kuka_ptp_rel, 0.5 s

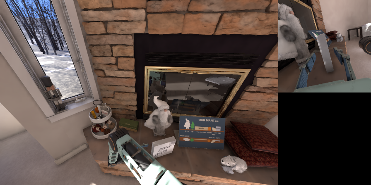R joints -41 95 8 74 -66 100 -7, 414 65 124, 26 -96 -3, -96 -26 1, 75. Torso joints 76. Base. Head 0 31. Camera 10 135 920, 86 0 -51, 0 -100 0

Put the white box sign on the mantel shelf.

PTP_REL {A1 -0.25, A2 3.45, A3 -0.47, A4 -4.05, A5 -0.18, A6 -0.25, A7 -0.78}
